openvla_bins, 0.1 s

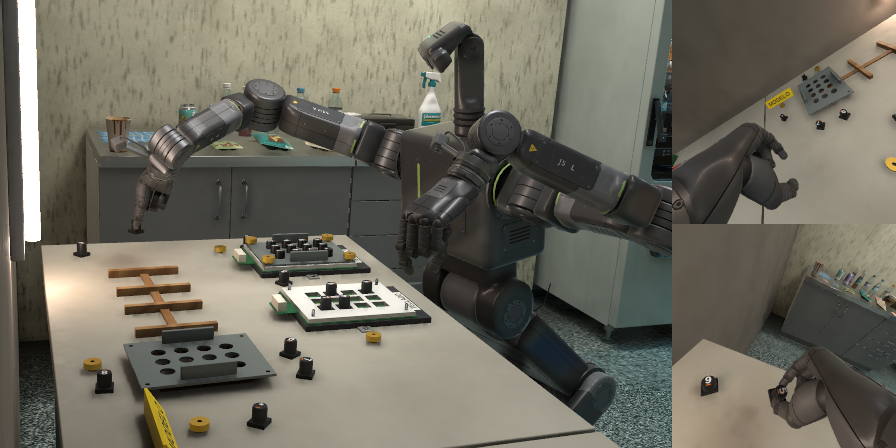R -434 -6 1906, -31 93 18, -23 -26 94, 6, tips 16 32 124, 15 62 125, 6 44 66, -10 41 58, -21 41 53. L 130 62 1318, -6 97 25, 83 -9 55, 18, tips 15 -24 124, 15 -71 125, 6 -43 74, -10 -40 66, -21 -39 60. Base. Camera 568, 6 -97 -25

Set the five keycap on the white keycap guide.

138 127 121 128 111 122 0 128 128 128 128 128 128 128 128 128 128 128 128 128 128 128 128 128 128 128 128 128 49 128 128 128 128 128 128 128 128 128 128 128 128 128 128 128 128 128 128
